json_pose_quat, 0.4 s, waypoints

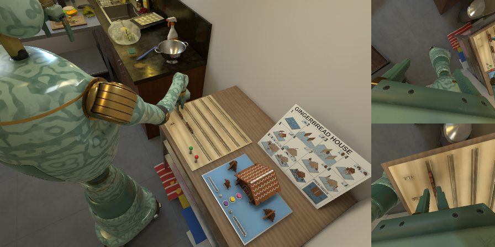R 511 -278 79, 0 0 -100, 71 -71 0, 18. L 347 223 520, 0 0 -100, 0 -100 0, 110. Base. Camera -287 -529 942, 62 16 -77, 29 -96 3
{"right": {"position": [0.511, -0.278, 0.079], "rotation": [0.000, 0.924, 0.382, -0.001], "gripper": 0.018}, "left": {"position": [0.347, 0.223, 0.520], "rotation": [0.001, 1.000, 0.001, 0.000], "gripper": 0.110}, "base": [0.000, 0.000, 0.000]}

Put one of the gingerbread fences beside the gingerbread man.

{"right": {"position": [0.510, -0.279, 0.035]}}
